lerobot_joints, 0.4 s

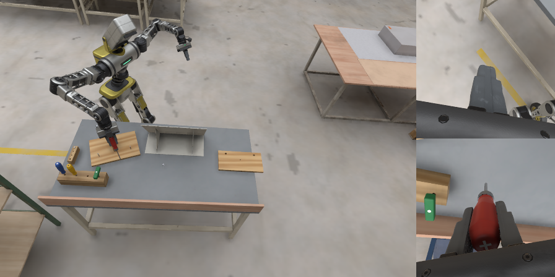R joints -14 114 5 91 107 -67 38, 433 -516 266, 23 -10 -97, 54 84 4, 27. L joints 85 106 -68 125 -79 69 0, 366 397 310, 54 -20 -82, -34 -94 0, 0. Torso joints 422. Base. Camera 1225 -1002 1437, -23 56 -79, 86 49 10
{"right_j1.pos": -14.2, "right_j2.pos": 114.3, "right_j3.pos": 4.9, "right_j4.pos": 91.2, "right_j5.pos": 106.8, "right_j6.pos": -66.9, "right_j7.pos": 38.4, "right_grip.pos": 24, "left_j1.pos": 85.4, "left_j2.pos": 106.4, "left_j3.pos": -68.0, "left_j4.pos": 124.5, "left_j5.pos": -78.6, "left_j6.pos": 68.6, "left_j7.pos": -0.2, "left_grip.pos": 0, "t1.pos": 422.2, "forward.pos": 0.0, "left.pos": 0.0, "turn_left.pos": 0.0}

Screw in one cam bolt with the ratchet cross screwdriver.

{"right_j1.pos": -29.4, "right_j2.pos": 119.9, "right_j3.pos": 13.5, "right_j4.pos": 88.0, "right_j5.pos": 117.4, "right_j6.pos": -73.1, "right_j7.pos": 34.0, "right_grip.pos": 0, "left_j1.pos": 85.5, "left_j2.pos": 106.4, "left_j3.pos": -67.8, "left_j4.pos": 124.4, "left_j5.pos": -78.5, "left_j6.pos": 68.8, "left_j7.pos": -0.3, "left_grip.pos": 0, "t1.pos": 421.2, "forward.pos": 0.0, "left.pos": 0.0, "turn_left.pos": 0.0}
